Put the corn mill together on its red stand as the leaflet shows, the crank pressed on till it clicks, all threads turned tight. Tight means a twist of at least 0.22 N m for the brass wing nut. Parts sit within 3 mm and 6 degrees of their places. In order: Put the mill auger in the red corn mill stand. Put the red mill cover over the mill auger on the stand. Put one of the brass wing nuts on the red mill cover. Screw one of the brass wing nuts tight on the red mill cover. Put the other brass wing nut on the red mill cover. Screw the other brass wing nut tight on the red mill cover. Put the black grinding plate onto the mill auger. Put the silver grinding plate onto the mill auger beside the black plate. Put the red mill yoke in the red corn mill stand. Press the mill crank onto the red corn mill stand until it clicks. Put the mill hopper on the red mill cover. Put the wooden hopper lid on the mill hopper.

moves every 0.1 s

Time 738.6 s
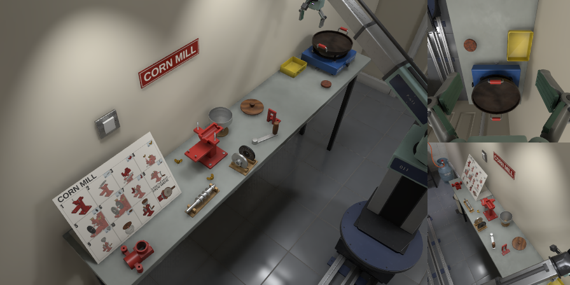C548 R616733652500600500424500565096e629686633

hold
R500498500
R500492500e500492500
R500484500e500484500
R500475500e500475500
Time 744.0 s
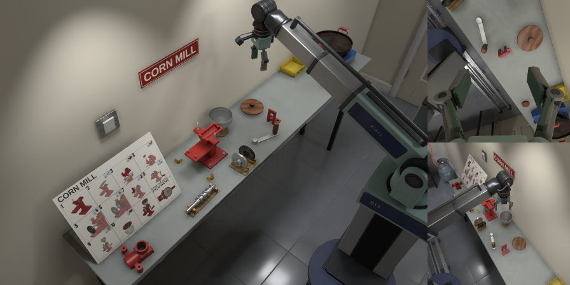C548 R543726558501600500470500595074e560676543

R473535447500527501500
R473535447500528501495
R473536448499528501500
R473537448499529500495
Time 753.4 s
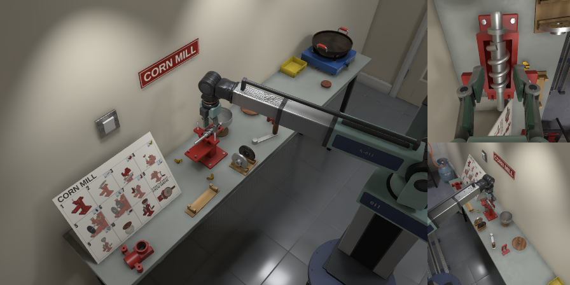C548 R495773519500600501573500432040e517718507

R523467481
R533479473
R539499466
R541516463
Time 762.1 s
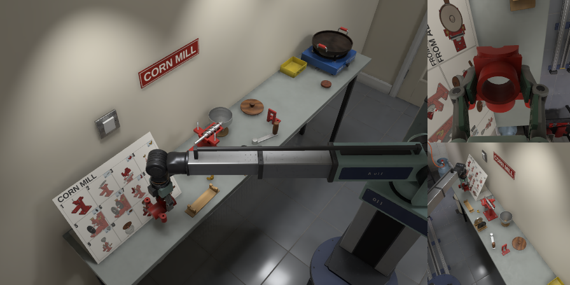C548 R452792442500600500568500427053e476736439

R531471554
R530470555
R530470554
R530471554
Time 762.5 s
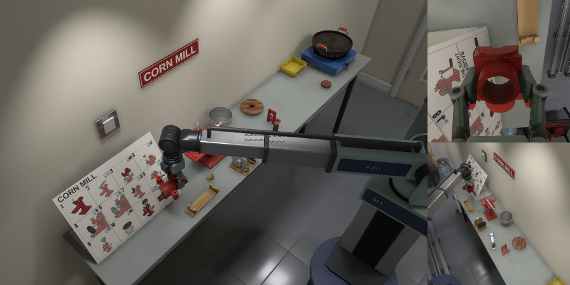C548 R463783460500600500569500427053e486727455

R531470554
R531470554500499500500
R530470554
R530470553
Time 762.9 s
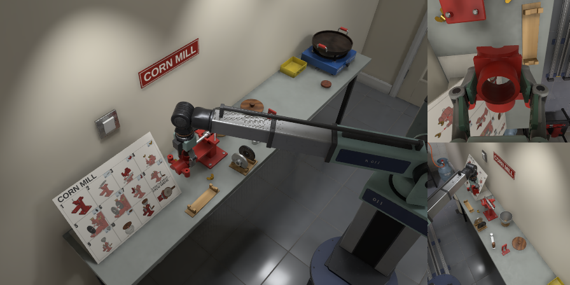C548 R473773478500600500569500428053e496719471

R530470553
R530470554
R530470554
R530471554500499500500
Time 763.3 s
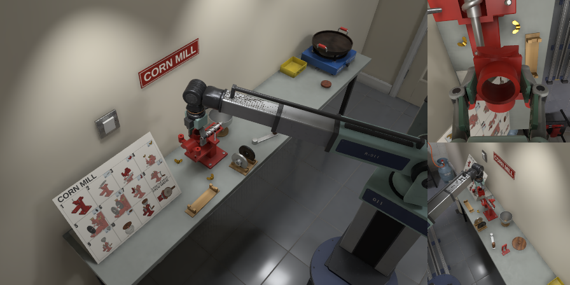C548 R483763497500600500570500428053e505710486

R530472555
R531475555500498500500
R530484552500497500500
R528495547500496500500
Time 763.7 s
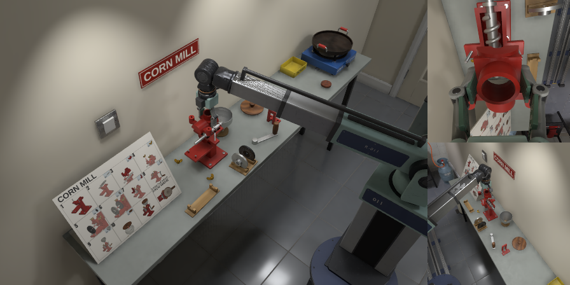C548 R493756515500600500572500430053e515703502

R521508534
R512516521501498500500
R505514509
hold
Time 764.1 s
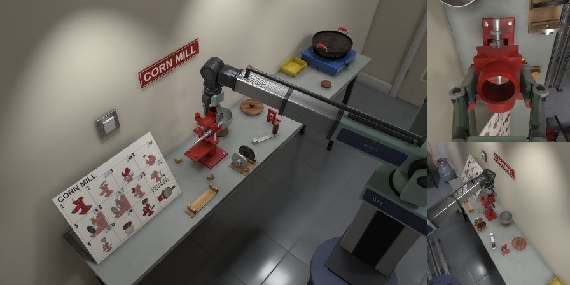C548 R497761522500600501573500432053e519707510

R501501501
R501499500
hold
hold
R500503500
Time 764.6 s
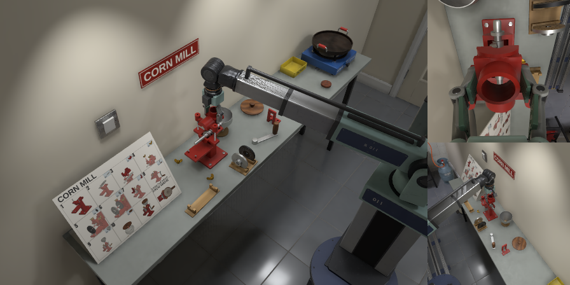C548 R497761522500600501573501432053e520708510

R499508500500500501500
R499510500
R500511499
R500514499
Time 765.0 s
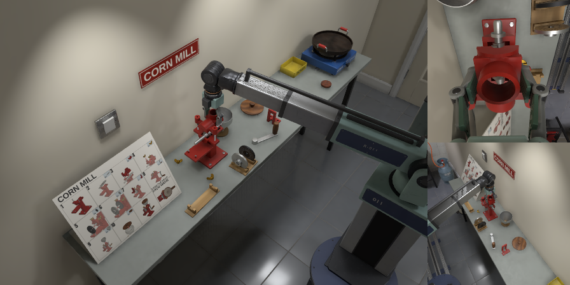C548 R497765522500600501573501432053e520710510

R500519500
R500523500
R501524500
R501520500
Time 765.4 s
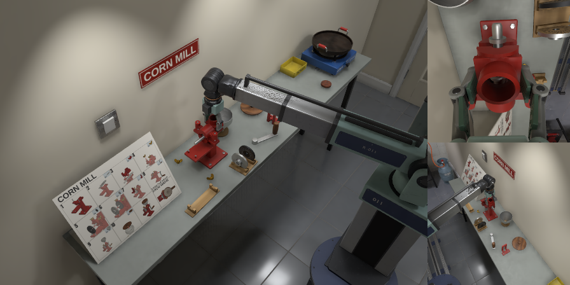C548 R497773522499600501573501432053e520717510

R500513500
R500506500
hold
hold
R500501500500500500512
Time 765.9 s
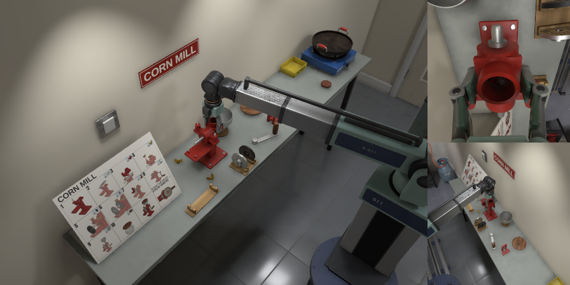C548 R497776522499600501573501432053e520720510

hold
hold
hold
R500498500
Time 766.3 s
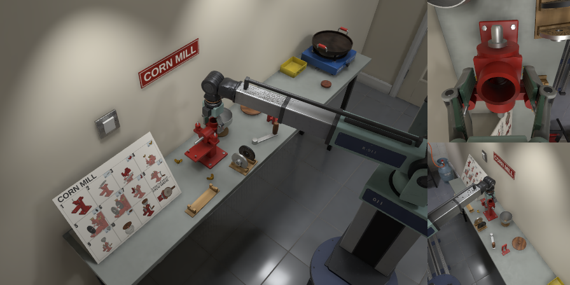C548 R497776522499600501573501432066e520720510

R500490500
R500480499500499500497
R499470492500493500500
R497465482501485501492
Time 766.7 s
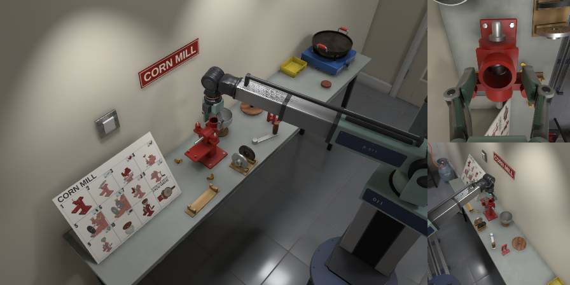C548 R497769521499600501576501435060e520716509

R495470466502474502500
R494481452503465502496
R495495442504460502500
R496507438505458501497
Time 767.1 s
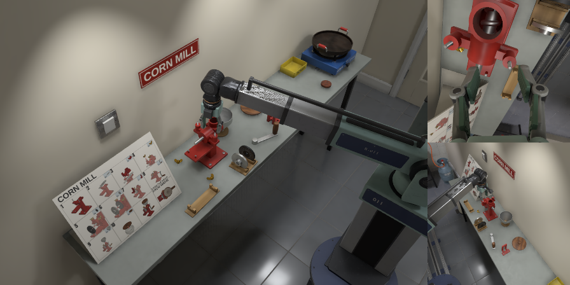C548 R495763505496600504595505469050e520709496

R498521440505458501500
R499532446505458501500
R499545459505458500500
R499554473505459500500
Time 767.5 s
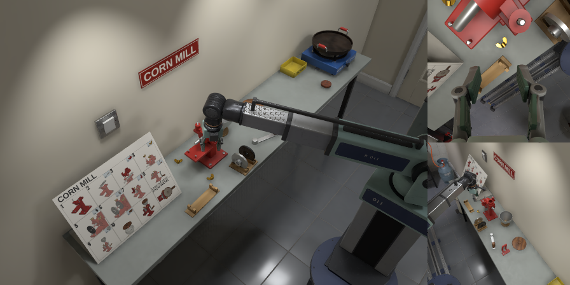C548 R495775488493599507598506518050e522718478

R499560486505461500500
R500562496505464500497
R500561502505468499500
R500558507505471499500
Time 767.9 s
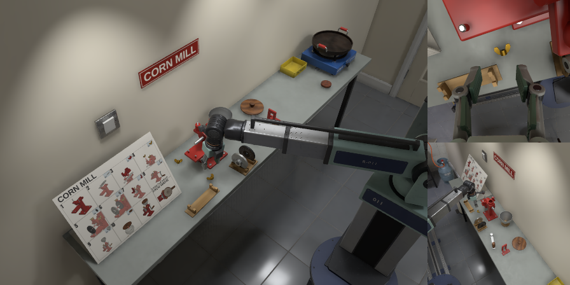C548 R494795486490599510583503556047e524735474

R499548508504477499500
R500536507503483500500
R500520504502490500500
hold
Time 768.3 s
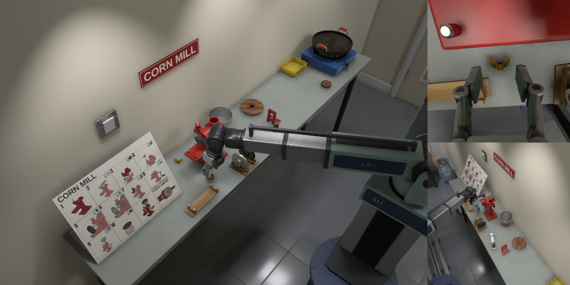C548 R494807488489599511571500571047e525747475

hold
hold
R500506501
R499512502500499500500
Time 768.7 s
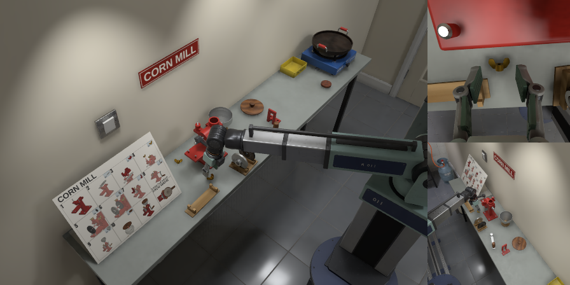C548 R494808488489599511570500571047e525748475

R498518502
R498520502
R498519502
R498517502
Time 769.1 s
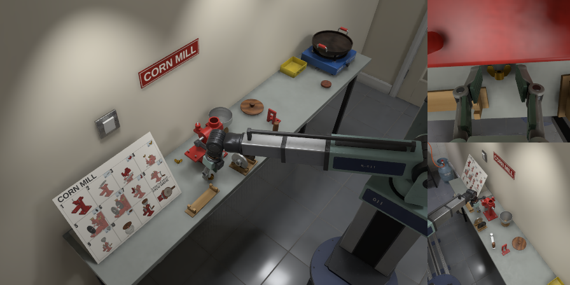C548 R494814489488599511569500572047e524753476

R499515502
R499512502
R499507501
hold
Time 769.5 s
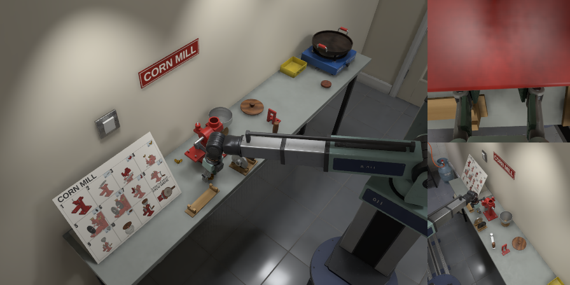C548 R493818490488599511569500572047e523757476

R500501500
R500501500500500500488
hold
R500500500
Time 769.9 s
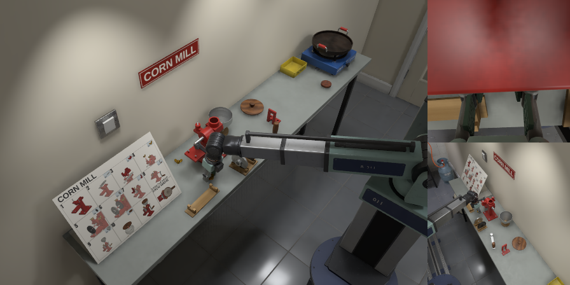C548 R493818490488599511569500572037e523758476

hold
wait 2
R501491499
R502483498
R503474497
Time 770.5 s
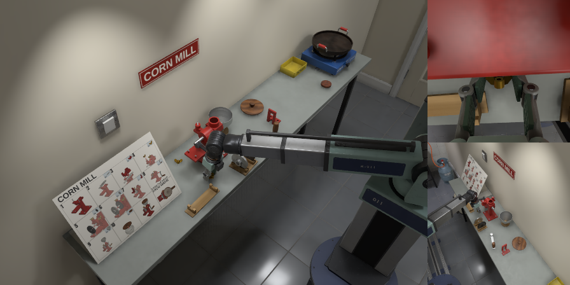C548 R494815489488599511569500572037e524756476

R504472497500501500500
R505477498499509500500
R507485498498519499500
R508493499497531499500
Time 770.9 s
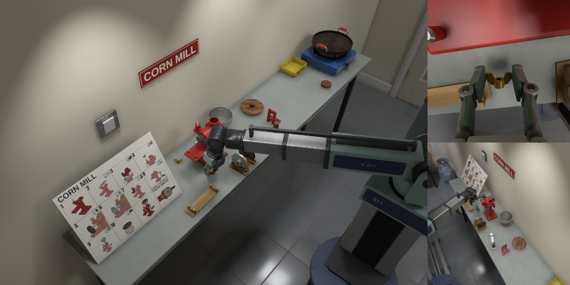C548 R495808489490599511578501563037e525749475

R510498499497539499500
R512501500498545499500
R515503499499547498500
R517505499500547498500
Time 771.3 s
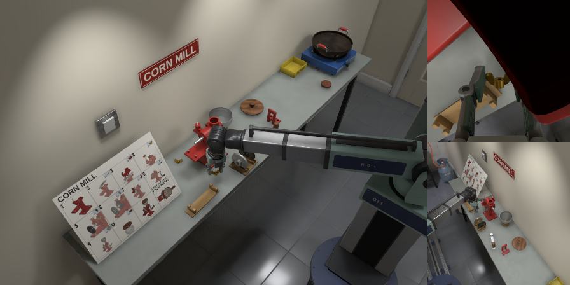C548 R500808488498599512599500516037e525748475

R518507499501547499500
R517510499501547499500
R516512498502546500500
R513516498502539499500
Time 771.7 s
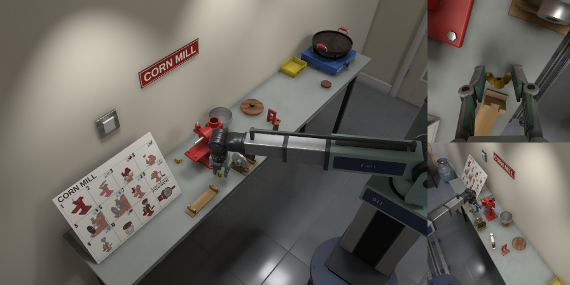C548 R505811488505599513593500464037e526751474

R510518499503530499500
R506519500502518500500
R502517500501509500500
R501511500
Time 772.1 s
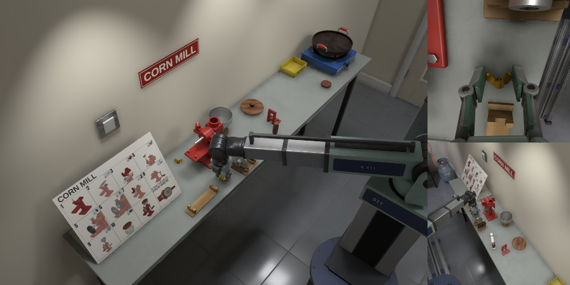C548 R507817488509599513583500445037e526756473

hold
hold
hold
R500500499500500500510
hold
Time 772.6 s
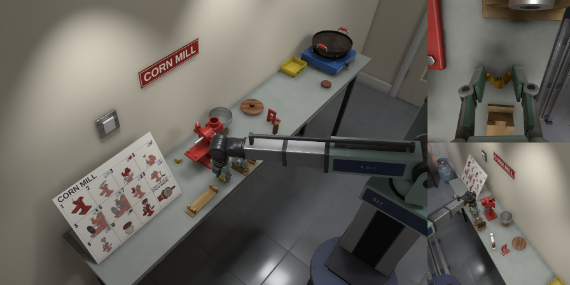C548 R507818488509599513583500444039e526757473

hold
R500500500
R500499500
R499492500
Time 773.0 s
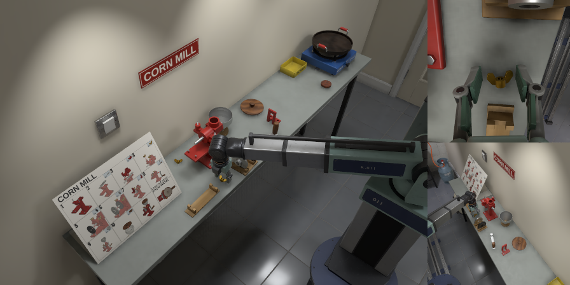C548 R507818488509599513583500444047e526757473

R499485499498500501500
R502478499492500506500
R505476501484500511500
R506478504477500516500
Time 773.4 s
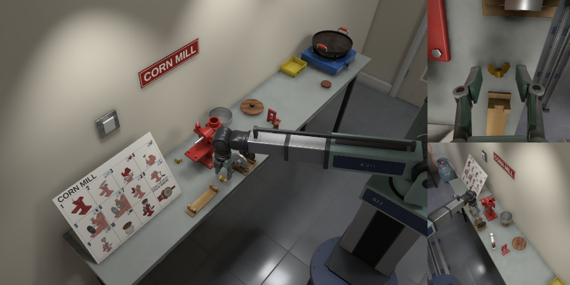C548 R508811487501600502583500444047e529752477

R505483506473500518500
R502488507476500516500
R500493506482500512500
R499497504490500507500
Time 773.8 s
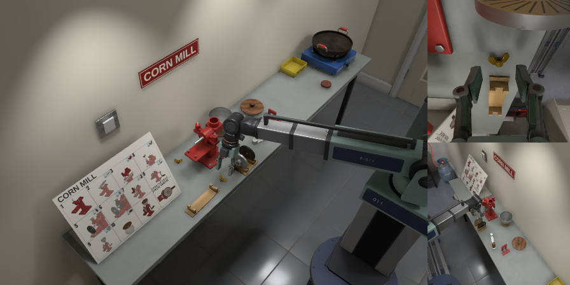C548 R509807489484596477583500444047e540749491

hold
hold
hold
hold
R499506498
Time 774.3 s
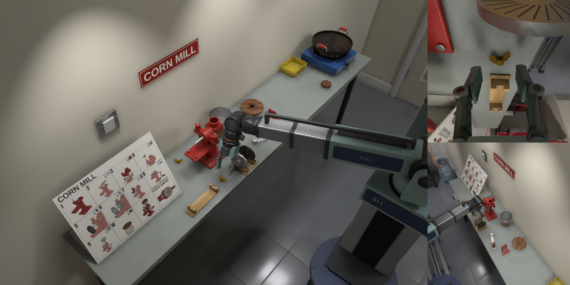C548 R509807490483595475583500444047e541749493

R499511495500499501500
R498517493
R497519492
R497519493500500501500
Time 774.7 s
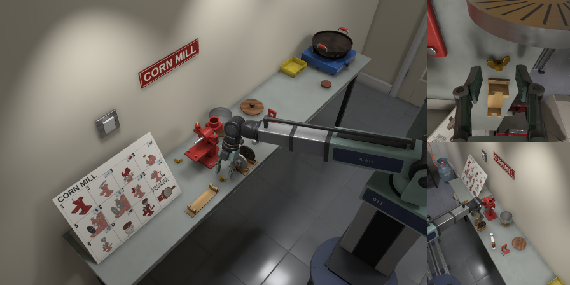C548 R508813487482595475584501445047e541753492

R496517495
R497514496
R498512497
R499508498
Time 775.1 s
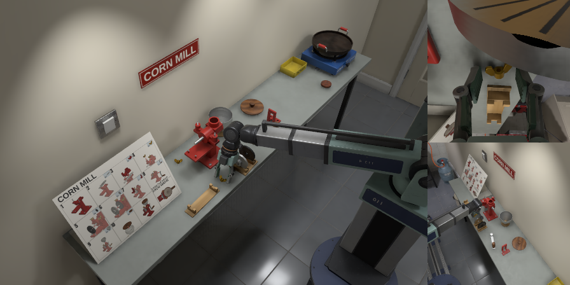C548 R507817486481595475583502445047e540758490

hold
R500501500
R500500500500500500487
hold
R500500500
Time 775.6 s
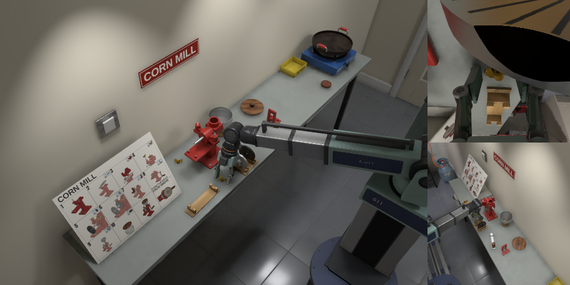C548 R507818486481595475583502445046e540759490

hold
hold
hold
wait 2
R501493502
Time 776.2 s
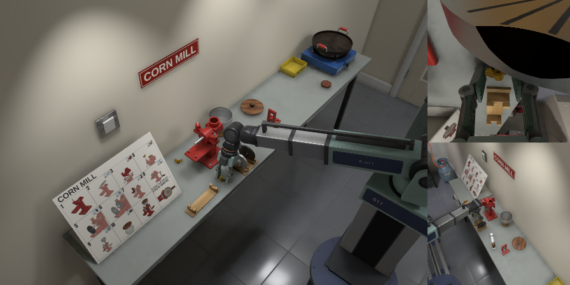C548 R507818486481595475583502445036e540759490

R503484505
R505474507
R506468508502500499500
R503461507510499497500
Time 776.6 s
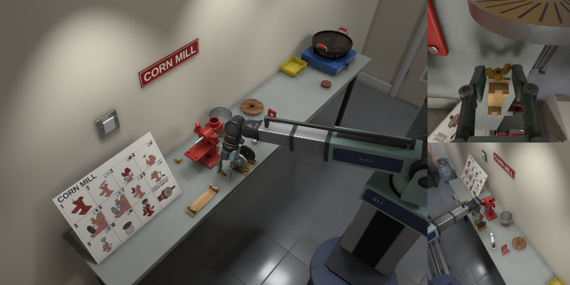C548 R509809488482595476583502445036e541753492

R500455506519497494500
R497446505529495490500
R495440505536494487500
R493435506539494485500
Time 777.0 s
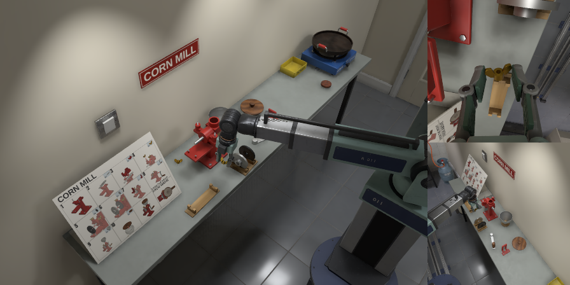C548 R508791490494600507587509452036e536736480

R491433508541494484500
R487434513542494483500
R482437518542494482500
R475445527540495482500
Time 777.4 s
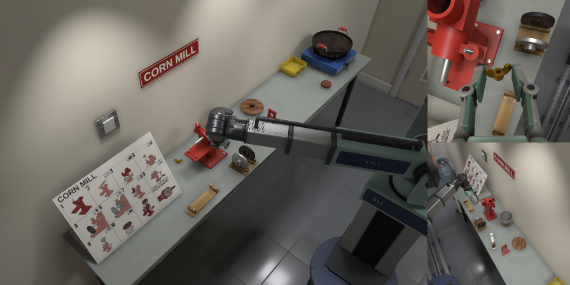C548 R503770495510585552592512463036e524723462

R468454536538496482500
R461467544534497483500
R457479548532497483500
R456494548530498484500
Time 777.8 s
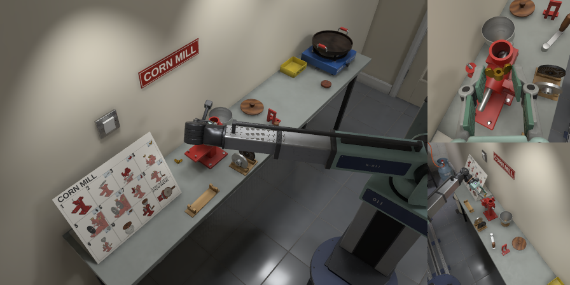C548 R491759509521555580595506470036e506726459

R459507543528498485500
R469517532521499488500
R480521519514499492500
R491516509
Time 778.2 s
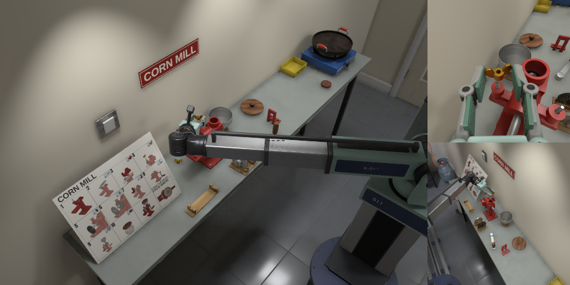C548 R481764519526532591596500472036e491742463

hold
hold
hold
hold
R500503500
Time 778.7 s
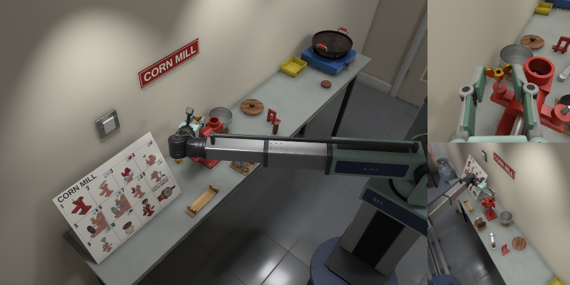C548 R481765520526531592596500473036e490745463

R500506499499500499500
R500508499
R500508499
R500508500500500499500
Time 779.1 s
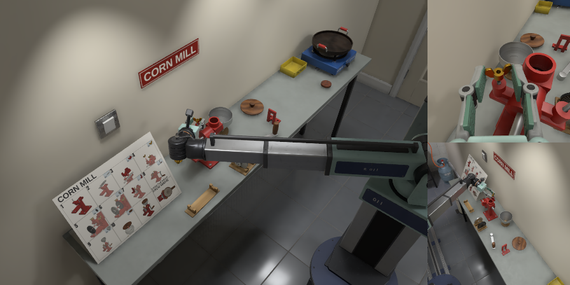C548 R481767520526531591596499473036e490747463

R500509500
R500509500
R500508500
R500505500
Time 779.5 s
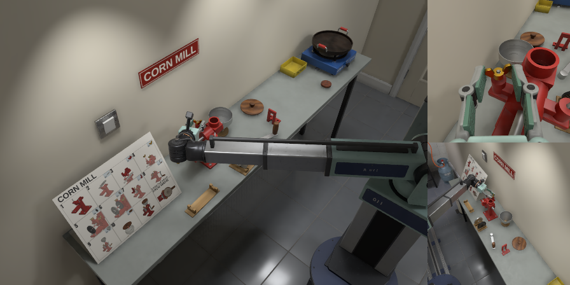C548 R481770520526531591596498473036e490750463

hold
hold
R500501500500500500507
hold
hold
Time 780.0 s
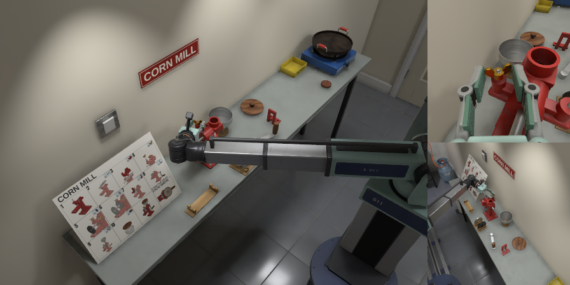C548 R481771520526531591596498473044e490750463

hold
R499498496
R497495488499500500500
R495489486493500502491
